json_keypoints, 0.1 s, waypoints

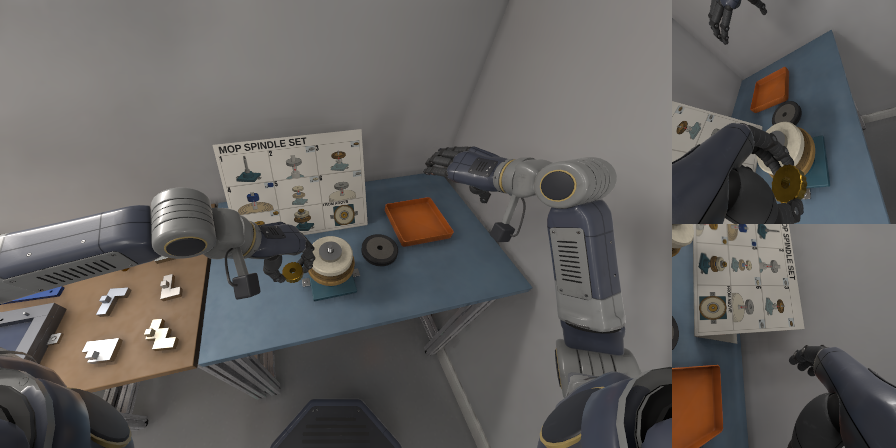R 563 -276 260, 59 -20 -78, 54 82 20, 96, tips 15 -23 117, 21 117 118, 4 118 118, -13 118 115, -28 114 95. L 370 87 198, 0 1 -100, -59 81 0, 32, tips 15 -24 124, 24 -71 125, 6 -71 125, -11 -43 56, -22 -42 51. Base. Head 0 49. Camera 112 0 638, 66 0 -75, 0 -100 0
{"right": {"points": [492.0, -252.5, 354.3, 531.5, -324.0, 249.0, 593.9, -228.9, 271.7], "thumb": [15.0, -23.4, 117.0], "index": [20.9, 116.8, 117.6], "middle": [4.2, 117.7, 118.4], "ring": [-12.6, 117.9, 115.0], "little": [-27.8, 113.9, 95.2]}, "left": {"points": [370.3, 86.7, 318.0, 354.9, 108.6, 198.2, 385.9, 66.3, 197.9], "thumb": [15.1, -23.5, 123.9], "index": [24.2, -71.3, 125.3], "middle": [5.8, -70.7, 124.9], "ring": [-10.5, -42.6, 55.9], "little": [-22.0, -41.9, 50.9]}, "base": [0.0, 0.0, 0.000], "head": [-0.001, 0.851]}

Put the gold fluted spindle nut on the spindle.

{"right": {"points": [491.8, -253.1, 354.0, 531.4, -324.6, 248.7, 593.7, -229.5, 271.4], "index": [20.7, 117.6, 117.5], "middle": [4.3, 116.9, 118.9], "ring": [-12.5, 117.0, 115.5], "little": [-27.8, 114.4, 94.8]}, "left": {"points": [417.6, 48.9, 322.5, 399.3, 53.6, 202.5, 435.8, 44.8, 202.5], "thumb": [17.2, -50.3, 115.8], "index": [21.9, -55.9, 121.0], "middle": [5.8, -57.1, 120.1], "ring": [-9.8, -42.4, 55.7], "little": [-21.6, -41.8, 51.3]}, "base": [0.2, -0.3, 0.000], "head": [-0.017, 0.848]}
